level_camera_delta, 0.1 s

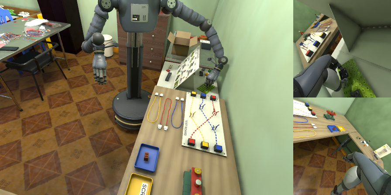R -225 584 822, 0 100 0, 18 0 -98, 96, tips 15 -12 123, 21 106 124, 4 106 125, -13 107 122, -28 104 102. L 572 791 1089, 5 100 5, 72 -7 69, 15, tips 15 -26 124, 15 -67 125, 7 -45 63, -11 -42 56, -22 -42 51. Base. Camera 845, 4 67 74, 100 -7 0

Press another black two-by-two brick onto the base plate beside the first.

R500500500 L501514502501501500485t501485496i502514496m500500500r500500500l500500500 B500500500
